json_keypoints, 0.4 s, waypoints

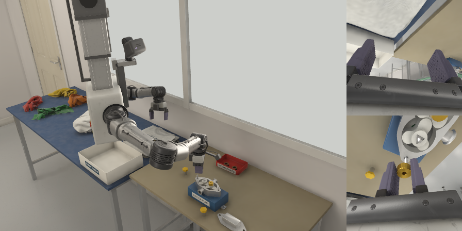R 416 -359 152, 0 0 -100, -41 -91 0, 23. L 326 221 191, -13 -32 -94, 79 -61 9, 94. Base. Camera -3 -1705 1173, 19 87 -45, 97 -25 -6
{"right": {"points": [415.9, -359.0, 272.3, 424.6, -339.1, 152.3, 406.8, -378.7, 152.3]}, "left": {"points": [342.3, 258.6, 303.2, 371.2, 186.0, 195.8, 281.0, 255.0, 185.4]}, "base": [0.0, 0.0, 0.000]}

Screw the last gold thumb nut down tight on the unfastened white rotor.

{"right": {"points": [428.2, -396.0, 265.2, 422.5, -381.7, 145.1, 434.4, -411.7, 145.3]}, "left": {"points": [342.2, 258.4, 303.0, 371.1, 185.9, 195.5, 280.9, 254.9, 185.1]}}
